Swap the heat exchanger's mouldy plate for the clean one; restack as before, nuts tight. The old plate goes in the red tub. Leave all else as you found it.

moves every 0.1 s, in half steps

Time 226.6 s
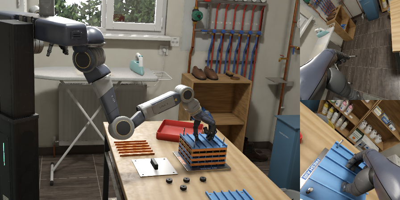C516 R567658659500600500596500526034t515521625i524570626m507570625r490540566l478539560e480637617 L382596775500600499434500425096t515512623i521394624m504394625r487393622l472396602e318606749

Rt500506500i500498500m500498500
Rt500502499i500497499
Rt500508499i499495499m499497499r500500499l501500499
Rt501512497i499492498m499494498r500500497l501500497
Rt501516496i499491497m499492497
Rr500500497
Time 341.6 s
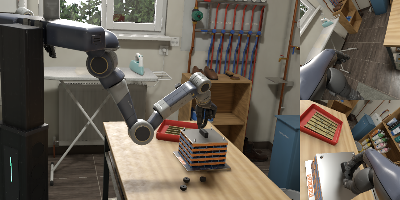C516 R565642658499600498541502591018t515529624i524562625m506563625r490543556l478542551e501634609 L374596744500600499447500415096t515512623i521394624m504394625r487393622l472396602e315606708

R568500599504444499500
R560502587503452496500
R543502561503466496500
R526502536502480498500
R511502514502492498500
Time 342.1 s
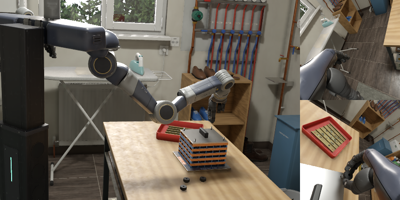C516 R579642679499600499503501600018t515529624i524562625m506563625r490543556l478542551e519618619 L374596744500600499447500415096t515512623i521394624m504394625r487393622l472396602e315606707

R504502503502498498500
hold
R498500498
R498500498
R498506498
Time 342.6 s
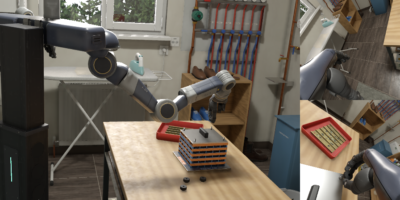C516 R579642679500600500502500600018t515529624i524562625m506563625r490543556l478542551e519617619 L374596743500600499447500415096t515512623i521394624m504394625r487393622l472396602e315606707

R498514500
R498520500
R496524499
R496518499
R498510500
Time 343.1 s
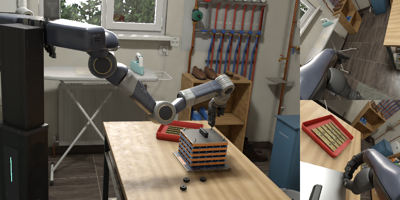C516 R579647680500600500502500600018t515529624i524562625m506563625r490543556l478542551e518619619 L374596744500600499447500415096t515512623i521394624m504394625r487393622l472396602e315606707

R500504500
R500502500
R498500500
R496500497
hold
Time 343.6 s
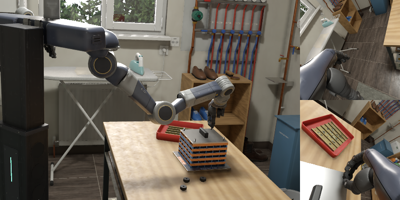C516 R579648680500600500502500600018t515528624i524561625m506563625r490543556l478542551e517620619 L374596743500600499447500415096t515512623i521394624m504394625r487393622l472396602e315606707

R499502496
R501502496
R500502498
hold
hold
